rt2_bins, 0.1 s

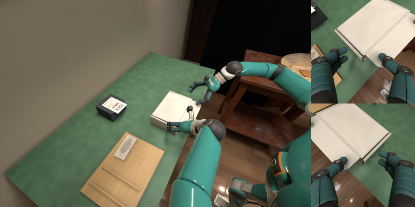R 563 -190 99, 50 45 -74, 78 -61 15, 75, tips 0 -47 145, 12 45 147, -12 45 147. L 541 32 100, 57 -34 -74, -64 -76 -14, 75, tips 0 46 145, 12 -45 147, -12 -45 147. Base. Camera 421 409 641, 38 -57 -73, -81 -58 2

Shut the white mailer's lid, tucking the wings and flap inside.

0 127 128 126 122 125 127 104 128 128 128 128 128 128 128 128 128 127 129 125 135 126 128 103 128 128 128 128 128 128 128 128 128 128 128 128
